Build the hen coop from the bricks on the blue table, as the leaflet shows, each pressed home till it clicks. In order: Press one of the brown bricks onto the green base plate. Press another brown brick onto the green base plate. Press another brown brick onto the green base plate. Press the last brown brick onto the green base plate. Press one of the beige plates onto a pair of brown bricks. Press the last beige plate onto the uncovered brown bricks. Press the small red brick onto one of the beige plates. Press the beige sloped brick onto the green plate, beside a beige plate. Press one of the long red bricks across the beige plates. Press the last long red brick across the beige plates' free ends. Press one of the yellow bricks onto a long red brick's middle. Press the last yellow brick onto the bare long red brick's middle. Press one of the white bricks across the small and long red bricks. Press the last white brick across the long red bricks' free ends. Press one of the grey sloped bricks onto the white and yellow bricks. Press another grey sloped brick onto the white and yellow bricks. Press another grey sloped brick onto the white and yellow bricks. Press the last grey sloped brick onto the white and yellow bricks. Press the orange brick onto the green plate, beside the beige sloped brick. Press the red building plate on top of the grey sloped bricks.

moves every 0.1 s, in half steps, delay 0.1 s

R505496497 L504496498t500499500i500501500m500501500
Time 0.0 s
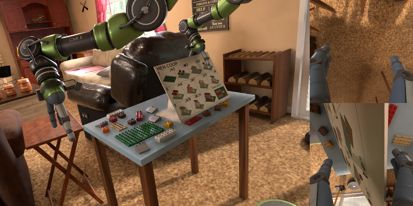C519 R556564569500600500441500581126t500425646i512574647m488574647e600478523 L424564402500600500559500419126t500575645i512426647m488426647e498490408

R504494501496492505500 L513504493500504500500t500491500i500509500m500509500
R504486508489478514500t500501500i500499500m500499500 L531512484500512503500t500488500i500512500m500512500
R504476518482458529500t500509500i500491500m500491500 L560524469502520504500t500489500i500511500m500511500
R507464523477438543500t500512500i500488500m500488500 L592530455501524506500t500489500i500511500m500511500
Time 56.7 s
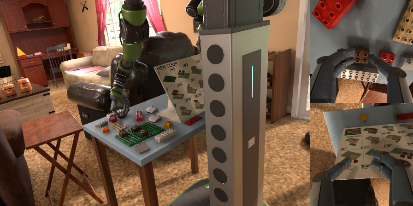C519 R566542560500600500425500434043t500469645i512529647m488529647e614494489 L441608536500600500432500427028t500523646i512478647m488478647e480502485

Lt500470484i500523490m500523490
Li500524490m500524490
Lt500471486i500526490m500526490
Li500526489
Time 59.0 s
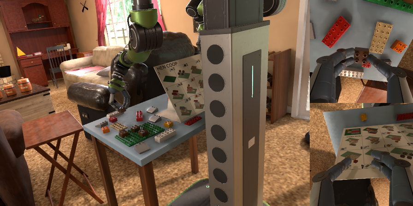C519 R566542560500600500425500434043t500469645i512529647m488529647e614494489 L447593514501600502428502431025t500520644i512478646m488478646e495509449

L536496374501508499500
L536498374501508499500
L536502374501508499500
L536506374503506497500
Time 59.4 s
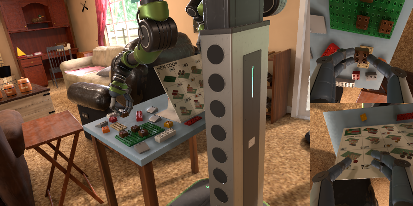C519 R566542560500600500425500434043t500469645i512529647m488529647e614494489 L453592493502600503425504434025t500520644i512478646m488478646e507506430

L536514374503506497500
L534520381501506499500
L529532399501508499500
L523542420
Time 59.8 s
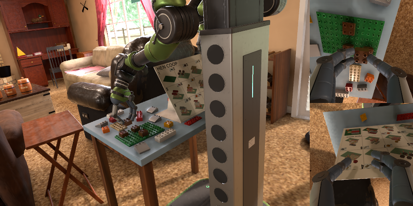C519 R566542560500600500425500434043t500469645i512529647m488529647e614494489 L459594471504600504423506437025t500520644i512478646m488478646e522499421

L513548451500504500500
L508548477
L500532494
hold
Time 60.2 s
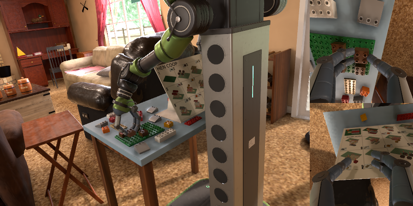C519 R566542560500600500425500434043t500469645i512529647m488529647e614494489 L461602463505600504421507439025t500520644i512478646m488478646e526499423

L499504501
hold
hold
L500508500
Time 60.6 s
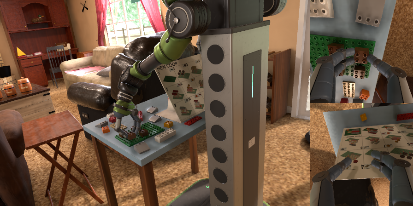C519 R566542560500600500425500434043t500469645i512529647m488529647e614494489 L461603463505600504421506439025t500520644i512478646m488478646e525499423

L499514501499500501500t500473488
L499516501
L499510501
L497506500
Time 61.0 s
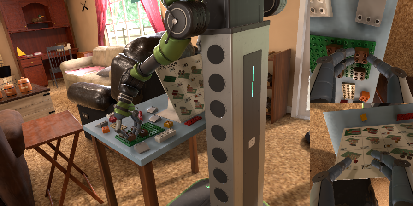C519 R566542560500600500425500434043t500469645i512529647m488529647e614494489 L461605463504600504421506439025t500521644i512478646m488478646e524499423

hold
L499502499
hold
L501502499
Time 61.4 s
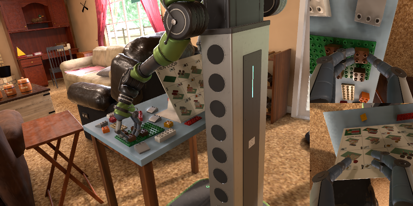C519 R566542560500600500425500434043t500469645i512529647m488529647e614494489 L461606463504600504421506439025t500521644i512478646m488478646e524500424

hold
L503502500
L503502503
hold
